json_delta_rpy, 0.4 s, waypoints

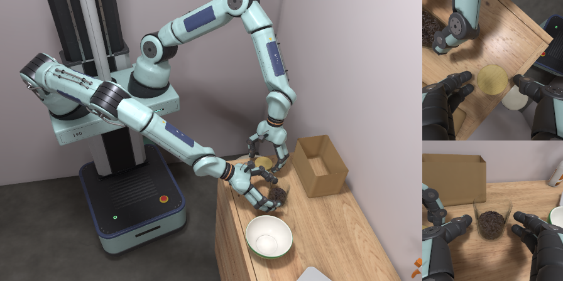R 725 381 55, 47 75 -47, 85 -53 0, 85, tips 0 -55 177, 15 53 178, -15 53 178. L 573 442 41, 8 -16 -98, -89 -45 0, 85, tips 0 55 176, 15 -53 178, -15 -53 178. Camera 1322 -177 1103, -63 32 -71, 44 90 2

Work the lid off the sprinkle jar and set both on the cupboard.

{"right": {"position": {"x": -27.1, "y": -44.1, "z": 39.4}, "rotation": {"roll": 0.0, "pitch": 0.1, "yaw": 0.0}, "thumb": {"thumb_x": 0.0, "thumb_y": -0.2, "thumb_z": 0.0}, "index": {"index_x": 0.0, "index_y": 0.3, "index_z": -0.1}, "middle": {"middle_x": 0.0, "middle_y": -0.5, "middle_z": 0.0}}, "left": {"position": {"x": -6.3, "y": -3.3, "z": 75.0}, "thumb": {"thumb_x": 0.0, "thumb_y": 0.1, "thumb_z": 0.0}, "index": {"index_x": 0.0, "index_y": -0.2, "index_z": 0.0}, "middle": {"middle_x": 0.0, "middle_y": 0.5, "middle_z": 0.0}}}
